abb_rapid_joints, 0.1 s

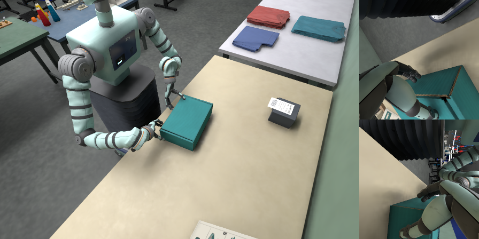R joints 16 33 0 110 124 -112 -75, 410 -197 831, 45 42 -79, -61 79 8, 67, tips 12 -1 105, 18 79 105, 3 79 105. L joints 32 19 -43 127 60 -106 -54, 399 -6 848, 81 -13 -57, 50 66 56, 68, tips 11 1 104, 18 -79 106, 3 -79 105. Torso joints 217. Base. Camera 750 -586 1579, -32 52 -79, 88 47 -4
T_ROB_R: MoveAbsJ [15.7,33.2,0.4,110.2,123.9,-111.6,-75.1], vmax, fine, tool0;
T_ROB_R: g_MoveTo 66.9;
T_ROB_R: Set_thumb [12.3,-0.7,104.6];
T_ROB_R: Set_index [17.8,78.7,105.4];
T_ROB_R: Set_middle [3.5,79.0,105.1];
T_ROB_L: MoveAbsJ [32.5,19.3,-43.5,126.6,60.2,-105.7,-53.9], vmax, fine, tool0;
T_ROB_L: g_MoveTo 67.6;
T_ROB_L: Set_thumb [11.5,1.3,104.0];
T_ROB_L: Set_index [17.7,-78.6,105.7];
T_ROB_L: Set_middle [3.3,-79.3,105.2];
Set_torso [217.3];
Set_base [0.0,0.0,0.0];

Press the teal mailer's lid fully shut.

T_ROB_R: g_MoveTo 67.0;
T_ROB_R: Set_thumb [12.5,-0.3,104.6];
T_ROB_R: Set_index [17.7,78.9,105.4];
T_ROB_R: Set_middle [3.5,79.5,105.1];
T_ROB_L: MoveAbsJ [31.5,19.1,-45.0,126.1,56.0,-104.2,-54.7], vmax, fine, tool0;
T_ROB_L: g_MoveTo 66.1;
T_ROB_L: Set_thumb [12.9,0.0,104.2];
T_ROB_L: Set_index [17.6,-78.7,105.7];
T_ROB_L: Set_middle [3.3,-78.9,105.2];
